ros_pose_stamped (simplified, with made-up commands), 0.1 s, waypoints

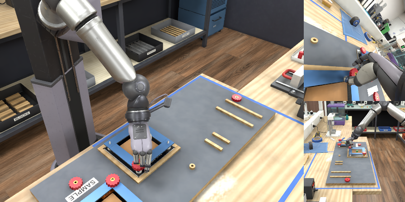R 496 -450 59, 0 0 -100, 44 -90 0, 24, tips 13 14 105, 13 65 105, 5 37 62, -9 34 55. Camera 690 -921 660, -28 74 -61, 94 35 0
pose: {position: {x: 0.4964, y: -0.4504, z: 0.0586}, orientation: {x: -0.974, y: -0.225, z: -0.002, w: 0.001}}
gripper: {position: 0.0239}
thumb: {thumb_x: 0.0133, thumb_y: 0.0142, thumb_z: 0.1047}
index: {index_x: 0.0128, index_y: 0.0647, index_z: 0.1050}
middle: {middle_x: 0.0048, middle_y: 0.0367, middle_z: 0.0622}
ring: {ring_x: -0.0087, ring_y: 0.0338, ring_z: 0.0554}

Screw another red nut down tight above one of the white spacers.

pose: {position: {x: 0.4952, y: -0.4426, z: 0.0585}, orientation: {x: -0.976, y: -0.220, z: -0.001, w: 0.001}}
gripper: {position: 0.0238}
thumb: {thumb_x: 0.0129, thumb_y: 0.0139, thumb_z: 0.1051}
index: {index_x: 0.0126, index_y: 0.0647, index_z: 0.1050}
middle: {middle_x: 0.0047, middle_y: 0.0367, middle_z: 0.0623}
ring: {ring_x: -0.0089, ring_y: 0.0337, ring_z: 0.0547}
